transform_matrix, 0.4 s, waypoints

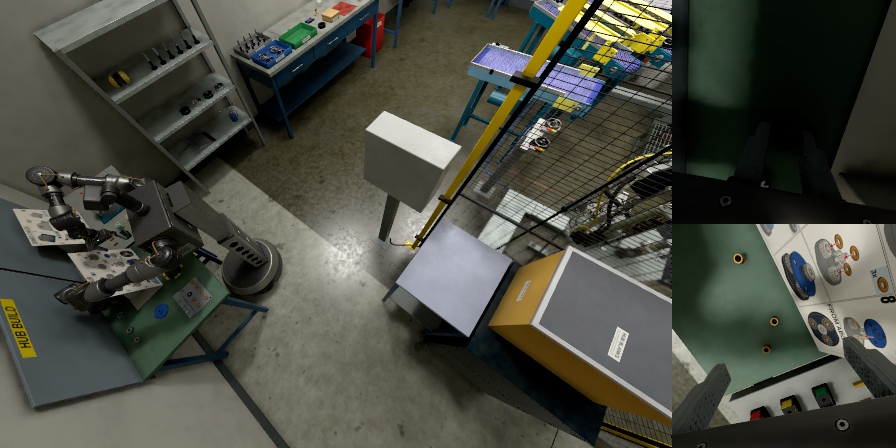R 428 -179 1059, 0 0 -100, 100 6 0, 110. L 635 90 882, 0 0 -100, -96 -27 0, 28. Base. Camera -513 1044 2245, -18 -40 -90, -83 56 -9
right matrix: -0.065 0.998 -0.003 0.428 0.998 0.065 -0.003 -0.179 -0.003 -0.003 -1.000 1.059; gripper: 0.110
left matrix: 0.275 -0.961 0.004 0.635 -0.961 -0.275 0.002 0.090 -0.001 -0.004 -1.000 0.882; gripper: 0.028
base: 0.000 0.000 0.000

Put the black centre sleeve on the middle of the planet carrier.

right matrix: -0.065 0.998 -0.002 0.428 0.998 0.065 -0.003 -0.180 -0.003 -0.003 -1.000 1.060
left matrix: 0.267 -0.964 0.001 0.636 -0.964 -0.267 0.001 0.090 -0.001 -0.001 -1.000 0.894; gripper: 0.012
